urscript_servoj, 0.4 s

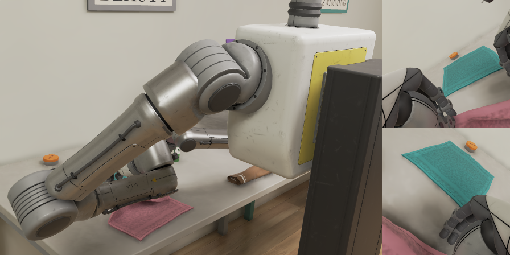R joints 32 26 -59 107 20 -83 64, 543 -39 43, -22 5 -97, 97 14 -21, 37, tips 14 24 134, 25 77 135, 6 77 135, -11 78 131. L joints 29 44 -80 127 -17 -87 98, 490 124 96, 25 -5 -97, -96 -10 -25, 0, tips 19 -50 131, 25 -63 136, 5 -60 135, -11 -54 131. Torso joints 826. Base. Camera -419 802 667, 66 -69 -31, -71 -70 7
servoj([0.5507, 0.4527, -1.0273, 1.8732, 0.3523, -1.4407, 1.1216]) # right
rq_move(165) # right
set_thumb([0.014, 0.024, 0.134]) # right
set_index([0.025, 0.077, 0.135]) # right
set_middle([0.006, 0.077, 0.135]) # right
set_ring([-0.011, 0.078, 0.131]) # right
servoj([0.5125, 0.7721, -1.3980, 2.2143, -0.2924, -1.5128, 1.7173]) # left
rq_move(255) # left
set_thumb([0.019, -0.050, 0.131]) # left
set_index([0.025, -0.063, 0.136]) # left
set_middle([0.005, -0.060, 0.135]) # left
set_ring([-0.011, -0.054, 0.131]) # left
set_torso([0.826])
set_base([0.000, 0.000, 0.0000])

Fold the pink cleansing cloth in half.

servoj([0.5325, 0.4468, -1.0478, 1.8276, 0.3255, -1.3851, 1.1228]) # right
rq_move(166) # right
set_index([0.025, 0.078, 0.135]) # right
set_middle([0.006, 0.078, 0.135]) # right
servoj([0.5121, 0.7714, -1.3984, 2.2119, -0.2932, -1.5112, 1.7181]) # left
set_thumb([0.022, -0.080, 0.114]) # left
set_index([0.021, -0.036, 0.124]) # left
set_middle([0.005, -0.049, 0.130]) # left
set_base([0.000, 0.000, 0.0001])
